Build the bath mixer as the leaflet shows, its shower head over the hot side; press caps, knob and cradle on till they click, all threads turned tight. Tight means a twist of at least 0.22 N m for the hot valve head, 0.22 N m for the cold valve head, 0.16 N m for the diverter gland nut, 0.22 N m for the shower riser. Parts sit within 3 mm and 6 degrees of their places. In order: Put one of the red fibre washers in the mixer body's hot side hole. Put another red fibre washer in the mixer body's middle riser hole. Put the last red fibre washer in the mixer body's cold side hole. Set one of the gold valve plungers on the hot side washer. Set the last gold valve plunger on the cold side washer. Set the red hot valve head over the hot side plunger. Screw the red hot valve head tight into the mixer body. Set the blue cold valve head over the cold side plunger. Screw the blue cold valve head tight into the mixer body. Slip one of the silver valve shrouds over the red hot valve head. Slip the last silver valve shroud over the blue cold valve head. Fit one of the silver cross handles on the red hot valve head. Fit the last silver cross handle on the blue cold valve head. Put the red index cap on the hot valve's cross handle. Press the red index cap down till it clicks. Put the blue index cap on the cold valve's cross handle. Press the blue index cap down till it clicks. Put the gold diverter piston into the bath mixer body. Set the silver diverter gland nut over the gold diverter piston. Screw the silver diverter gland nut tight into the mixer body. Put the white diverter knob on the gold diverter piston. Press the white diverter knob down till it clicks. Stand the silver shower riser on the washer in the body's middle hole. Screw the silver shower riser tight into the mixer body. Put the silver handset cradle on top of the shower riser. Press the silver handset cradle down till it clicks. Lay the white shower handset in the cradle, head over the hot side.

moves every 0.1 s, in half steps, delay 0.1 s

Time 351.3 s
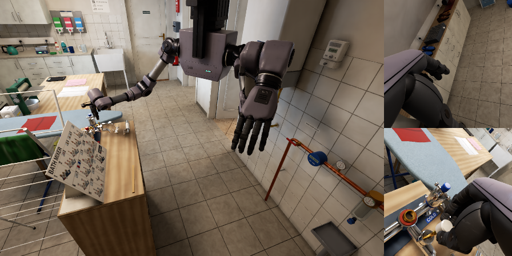C535 R337666517500600500437500578016t515531624i522562626m505562625r488542556l472540551e417626550 L537576350500600500551500586096t515512623i526395624m505394625r484394622l460398603e562593416

R499506498503500503500
R501512498505500505500
R502520499
R501522502
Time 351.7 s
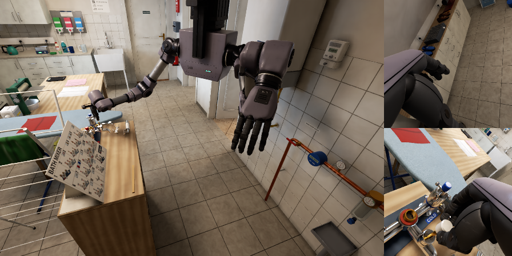C535 R337668517498600502437497578016t515531624i522562626m505562625r488542556l472540551e418627549 L537576350500600500551500586096t515512623i526395624m505394625r484394622l460398603e562593416

R500524500501500502500
R502522499
R500520500
R498518501
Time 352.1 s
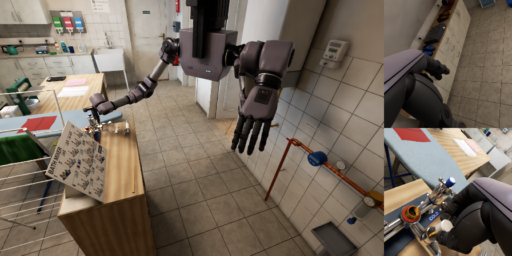C535 R337674517497600503437496578016t515531624i522562626m505562625r488542556l472540551e420628547 L537576350500600500551500586096t515512623i526395624m505394625r484394622l460398603e562593416

R500512500
hold
hold
Rt500508498i500494498m500496498r500501500
Rt500503499i500498499m500499499
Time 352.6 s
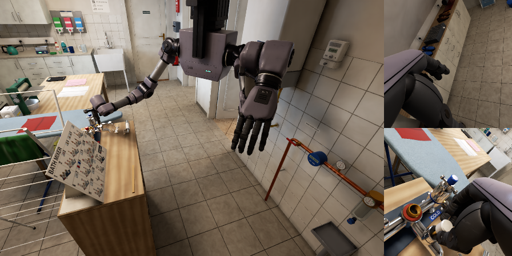C535 R337675517497600503437496578016t515531624i522562626m505562625r488542556l472540551e420628547 L537576350500600500551500586096t515512623i526395624m505394625r484394622l460398603e562593416

Rt500499500i500501500m500501500r500499500
Rr500499500
Ri500501500m500501500
Rt500499500i500501500m500501500
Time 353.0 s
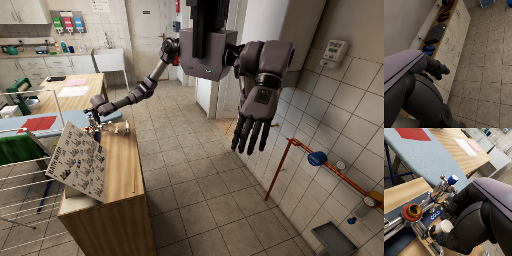C535 R337675517497600503437496578019t515529624i522563626m505563625r488542556l472540551e420628547 L537576350500600500551500586096t515512623i526395624m505394625r484394622l460398603e562593416

Rt500497500i500503500m500503500
Rt500493500i501508500m500507500r500499503l500499502
Rt500493500i501508500m500507500r500499505l500499504
Rt500496500r500499508l501498505
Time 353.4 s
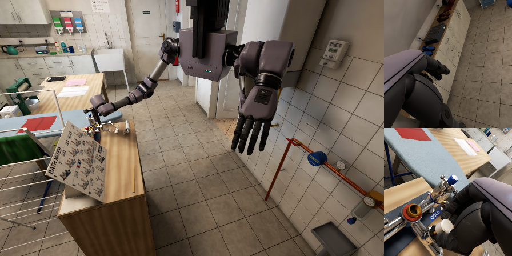C535 R337675517497600503437496578025t515526624i522566626m505566625r488542556l472539552e420628547 L537576350500600500551500586096t515512623i526395624m505394625r484394622l460398603e562593416

Ri500502500r500499506l500499505
Rr500500505l500499504
R500498500r500500503l500500503
R500492500
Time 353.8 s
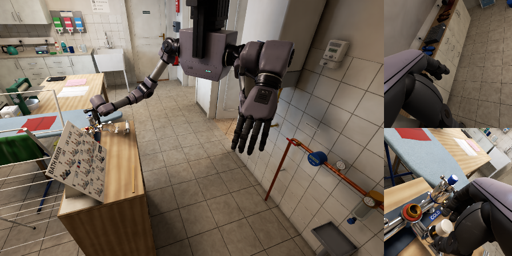C535 R337675517497600503437496578034t515522624i523572626m505571625r489540564l473538558e420628547 L537576350500600500551500586096t515512623i526395624m505394625r484394622l460398603e562593416

R500486500
R500478500
R502474499
R509478495
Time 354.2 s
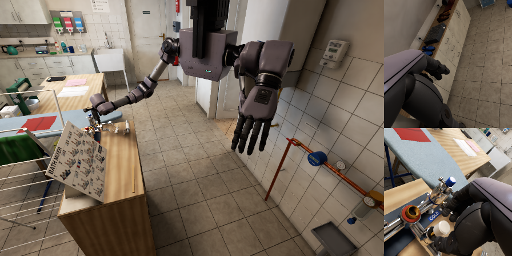C535 R338672517497600503437496578034t515522624i523572626m505571625r489540566l473538559e420628548 L537576350500600500551500586096t515512623i526395624m505394625r484394622l460398603e562593416

R518486489
R525496485
R525504485
R516510491
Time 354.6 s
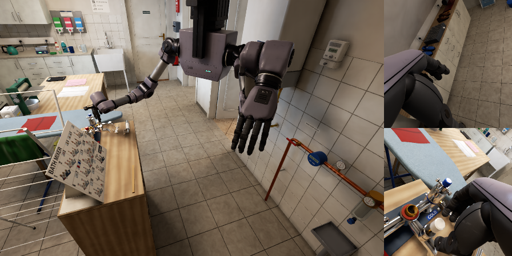C535 R341669515497600503437496578034t515522624i523572626m505571625r489540566l473538559e421629548 L537576350500600500551500586096t515512623i526395624m505394625r484394622l460398603e562593416

R507512496
R502514499
R502516501
R505518505
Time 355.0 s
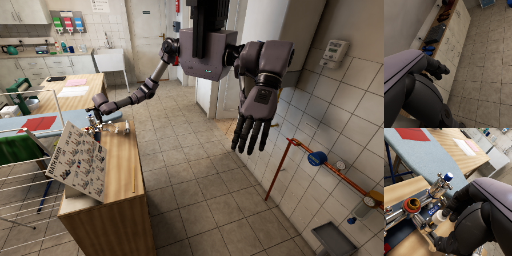C535 R343671514497600503437496578034t515522624i523572626m505571625r489540566l473538559e423630547 L537576350500600500551500586096t515512623i526395624m505394625r484394622l460398603e562593416

R510524506
R514528504
R514530504
R514530504
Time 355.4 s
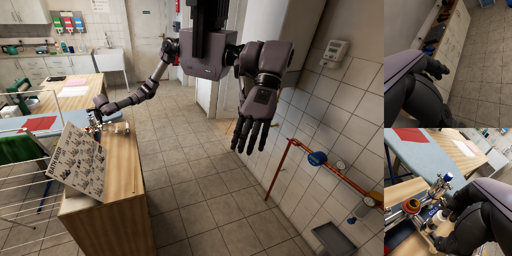C535 R343672514494600503437494578034t515522624i523570625m505571625r489540566l473538559e424631548 L537576350500600500551500586096t515512623i526395624m505394625r484394622l460398603e562593416

R513528503
R510518499i500502501
R505508496i500503501
R501498496
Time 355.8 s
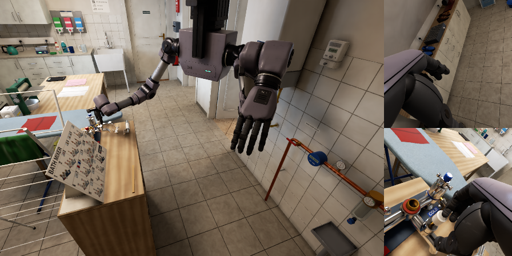C535 R343672515494600503437494578033t515522624i523570625m505571625r489540566l473538559e424631548 L537577350500600500551500586096t515512623i526395624m505394625r484394622l460398603e562593416

R498490499i500502501
R488486503i500501501
R480486510i500499500
R475494513
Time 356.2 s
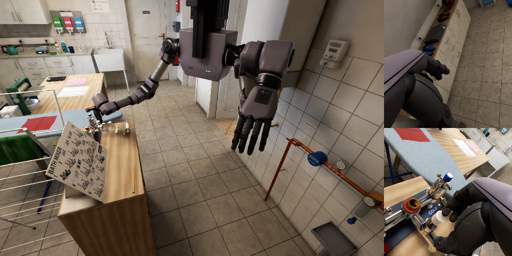C535 R342670514497600503437496578035t515522624i523573626m505571625r489540566l473538559e422630547 L537576350500600500551500586096t515512623i526395624m505394625r484394622l460398603e562593416

R475504515
R482516509
R493524504
R500526500
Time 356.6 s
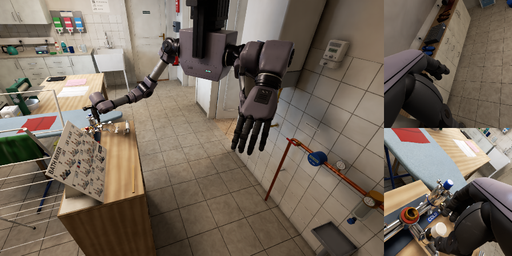C535 R337671517497600503437496578034t515522624i523572626m505571625r489540566l473538559e419628548 L537576350500600500551500586096t515512623i526395624m505394625r484394622l460398603e562593416

R500522500
R500512500
hold
hold
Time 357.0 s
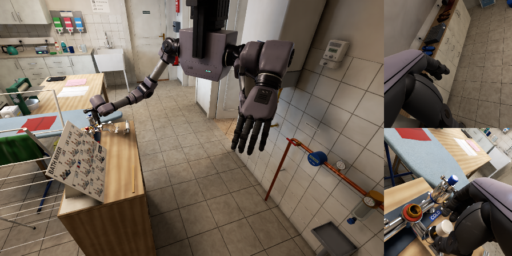C535 R337675517497600503437496578034t515522624i523572626m505571625r489540566l473538559e420628547 L537576350500600500551500586096t515512623i526395624m505394625r484394622l460398603e562593416

hold
Rt500503500i500496500m500497500
Rt500505500i499494500m500495500
hold
Rt500504500i499494500m500495500
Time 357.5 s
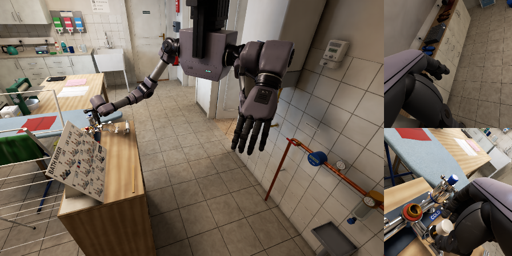C535 R337675517497600503437496578027t515525624i522567626m505568625r489540566l473538559e420628547 L537576350500600500551500586096t515512623i526395624m505394625r484394622l460398603e562593416

Rt500504500i499494500m500495500
Rt500504500i499494500m500495500
Rt500504500i499494500m500495500
Rt500501500i500498500m500499500
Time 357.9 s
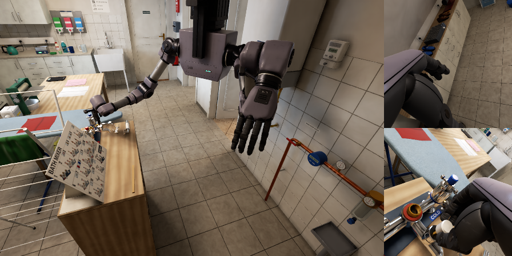C535 R337675517497600503437496578018t515529625i522561626m505562626r489540566l473538559e420628547 L537576350500600500551500586096t515512623i526395624m505394625r484394622l460398603e562593416

R500500500t500506499i500496499m500498499r500500499
Rt501511497i500495498m500497498r500500497l500500497
Rt501514495i499493497m500495497
Rt501513496r500500497
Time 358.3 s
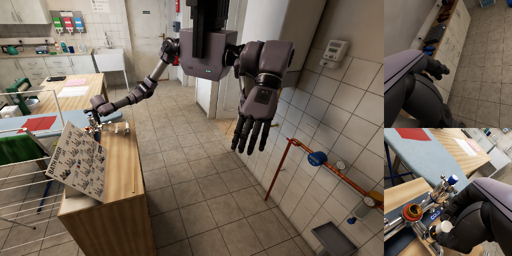C535 R337675517497600503437496578017t515530625i522561626m505562625r489540564l473538558e420628547 L537576350500600500551500586096t515512623i526395624m505394625r484394622l460398603e562593416

R500496500t501514496i499491497m500493497r500500497l500500498
R498490501m500493498l500500498
R498490499t502513497r500500497l500500498
R498490499
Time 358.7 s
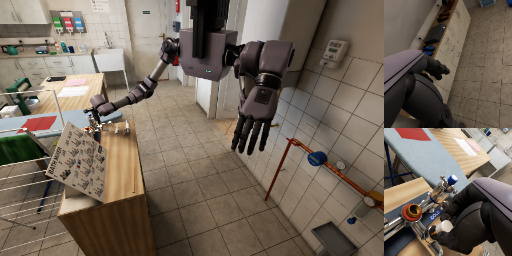C535 R337675517497600503437496578016t515530624i522561626m505562625r489540560l473538555e420628547 L537576350500600500551500586096t515512623i526395624m505394625r484394622l460398603e562593416

Rr500501497l500501498
hold
hold
R498494499t501507499i500495499m500496499
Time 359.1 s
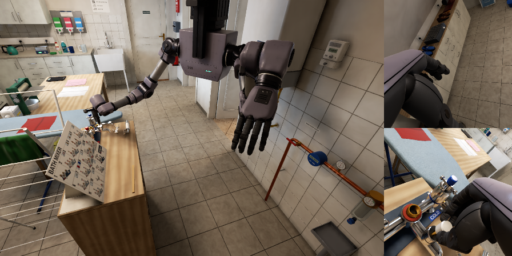C535 R337674517497600503437496578016t515530624i522561626m505562626r488541558l473539553e420628547 L537576350500600500551500586096t515512623i526395624m505394625r484394622l460398603e562593416

R500496500t500499500i500499500m500499500r500499501l500499501
Ri500501500m500501500
hold
Rt500500499i500501500m500501500
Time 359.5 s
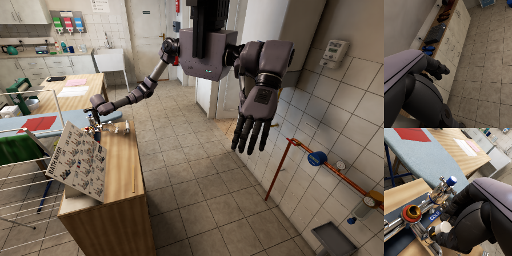C535 R337674517497600503437496578019t515528625i522562626m505563626r489540558l473538554e420628547 L537576350500600500551500586096t515512623i526395624m505394625r484394622l460398603e562593416

R502496499t500499500i500502500m500502500
R509476502499502496500t500495500i500505500m500505500r500500501
R519458503496506493500t500494500i501508499m500506499r500500504l500500503
R550466509491516484500t500496500r500500505l500500504
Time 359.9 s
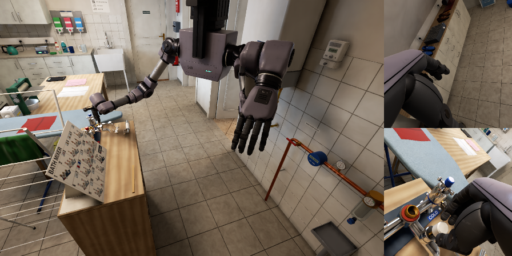C535 R339671517498600502438497578025t515526625i522565626m505566626r489540559l473538554e420628548 L537576350500600500551500586096t515512623i526395624m505394625r484394622l460398603e562593416

R582496512489524474500t500499500i500504500r500500505l500500504
R587540513488526472500i500501500r500500504l500500503
R567572510489522476500
R541578505493514483500
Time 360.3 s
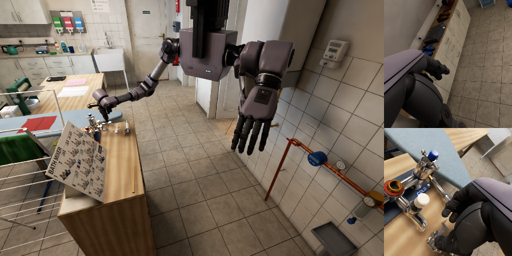C535 R354673519513599493452513587032t515523625i523570625m505570625r489540565l473538559e420628555 L537576350500600500551500586096t515512623i526395624m505394625r484394622l460398603e562593416

R519562503
R504534501
hold
hold
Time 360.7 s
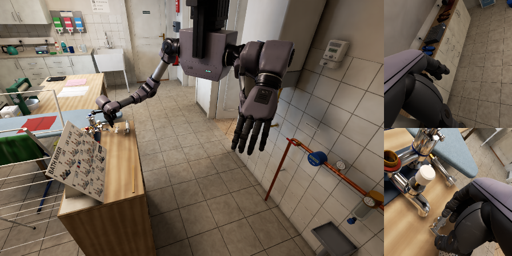C535 R358684519518598490456517588031t515524625i523570625m505570625r489540566l473538559e424631555 L537576350500600500551500586096t515512623i526395624m505394625r484394622l460398603e562593416

hold
B501499499
B507494491
B518486477
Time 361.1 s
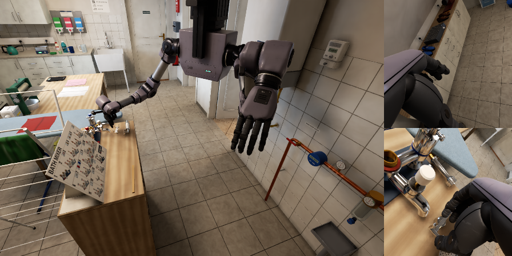C535 R357684520518598490457517589031t515524625i523570625m505570625r489540566l473538559e423631555 L535576350500600500552500585096t515512623i526395624m505394625r484394622l460398603e560593415

B530476461
B540468449
B544464444
B544464444
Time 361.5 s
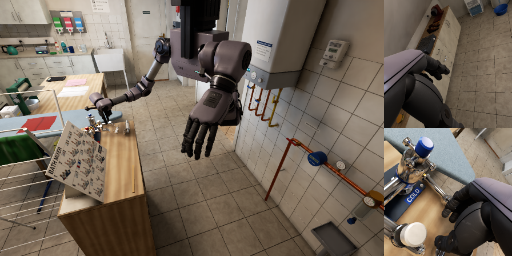C535 R341684534517598488467517593031t515524625i523570625m505570625r489540566l473538559e413631560 L499576344500600500561500579096t515512623i526395624m505394625r484394622l460398603e537593408

B538469451
R504502500 B529477462
B517487477
hold
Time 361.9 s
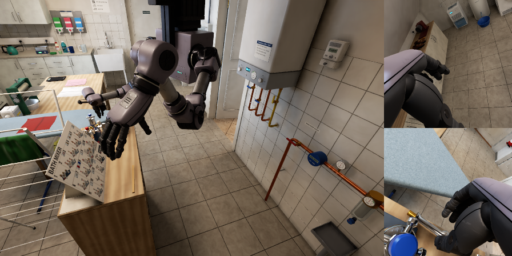C535 R325683552515598486480517596031t515524625i523570625m505570625r489540566l473538559e399631569 L455576343500600500571500570096t515512623i526395624m505394625r484394622l460398603e499593400

hold
hold
hold
hold
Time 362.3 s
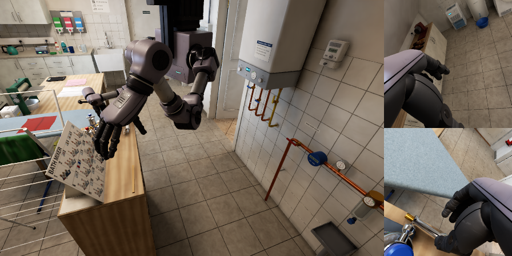C535 R325684552515598486480517597031t515524625i523570625m505570625r489540566l473538559e398631570 L455576343500600500572500570096t515512623i526395624m505394625r484394622l460398603e496593400

hold
R499516503t500501500i500499500
R499532503
R499538503
R499530503
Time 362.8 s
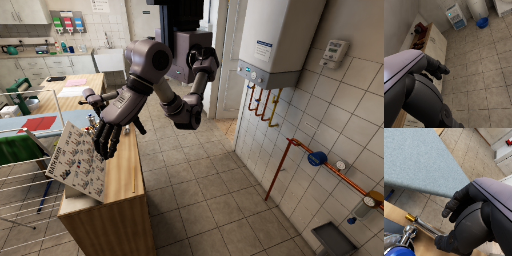C535 R325688553515598486480517597030t515524625i522569625m505570625r489540566l473538559e398631568 L455576343500600500572500570096t515512623i526395624m505394625r484394622l460398603e496593400

R501518502
hold
hold
hold
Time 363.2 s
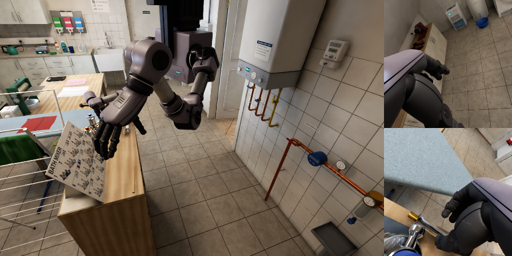C535 R325691553515598486480517597030t515524625i522569625m505570625r489540566l473538559e399632567 L454576343500600500572500570096t515512623i526395624m505394625r484394622l460398603e496593400

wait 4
R499520498
R499538498499502498500
R501546497
R499544498
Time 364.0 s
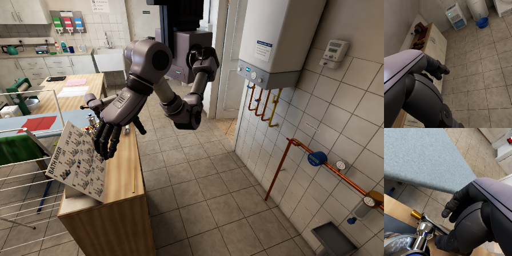C535 R325697553516598485481517597030t515524625i522569625m505570625r489540566l473538559e398632564 L454576343500600500572500570096t515512623i526395624m505394625r484394622l460398603e496593400

R499538498
R500528500
R501516502
hold
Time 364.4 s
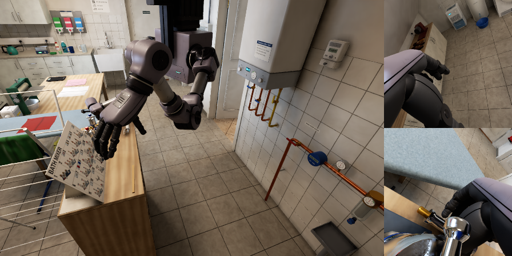C535 R325704553516598485481517597030t515524625i522569625m505570625r489540566l473538559e398632561 L454576343500600500572500570096t515512623i526395624m505394625r484394622l460398603e496593400

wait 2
Rt500502500i500499500m500498500
Rt500506500i500495500m500495500
hold
Rt500505500i500495500m500495500
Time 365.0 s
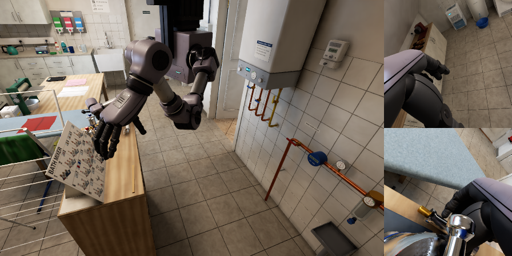C535 R325704553516598485481517597027t515526625i522568625m505568625r489540566l473538559e398632561 L454576343500600500572500570096t515512623i526395624m505394625r484394622l460398603e496593400

Rt500505500i500495500m500495500
Rt500505500i500495500m500495500
Rt500505500i500495500m500495500
Rt500507498i500497499m500497499
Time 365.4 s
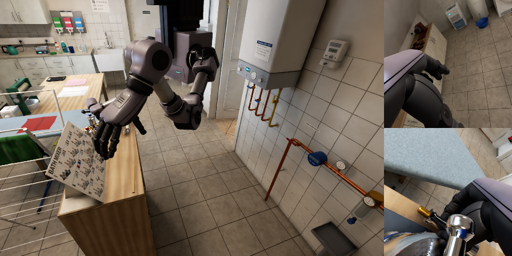C535 R325704553516598485481517597016t515532625i522562626m505562626r489540566l473538559e398632561 L454576343500600500572500570096t515512623i526395624m505394625r484394622l460398603e496593400

Rt502521492i499491497m500492496r500500498l500500498
Rt504532485i499486494m500487493r500500497
R500496500t504534484i499483493m500484492l500500497
R500478500500498500500t504533484i498481492m500482491r500500497
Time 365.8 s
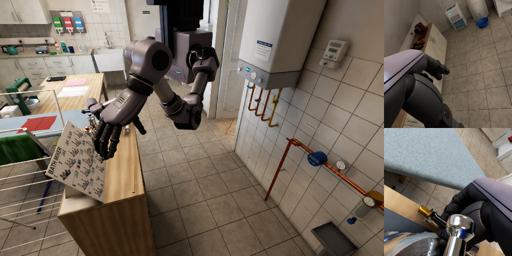C535 R325704553516598485481517597012t515535624i522562625m505562625r489540564l473538557e398632561 L454576343500600500572500570096t515512623i526395624m505394625r484394622l460398603e496593400

R498458501502494499500r500500497l500500498
R492450507507480496500l500500498
R489454513512462493500r500500497l500500498
R490466518517448490500
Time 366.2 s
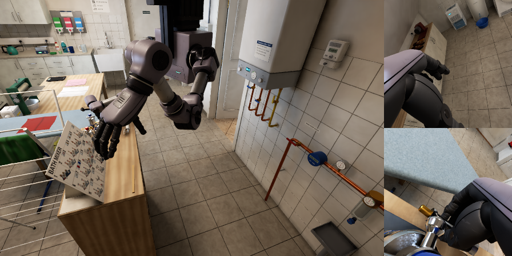C535 R324696554519598491472515595011t515535624i522561625m505561625r489540560l473538555e399632565 L454576343500600500572500570096t515512623i526395624m505394625r484394622l460398603e496593400

R491478519522442489500r500501497l500501498
R490482518522440487500
R490482518522440487500
R488480519524440486500t505532485r500501499l500501498
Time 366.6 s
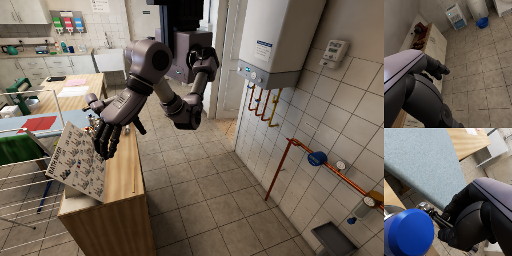C535 R323691558525596511440506580011t515535624i522561625m505561625r488541557l473538553e400633566 L455576343500600500572500570096t515512623i526395624m505394625r484394622l460398603e496593400

R490480518526442485500
R489476516530444484500
R489474516532446483500r500501499l500501499
R490476515534446482500
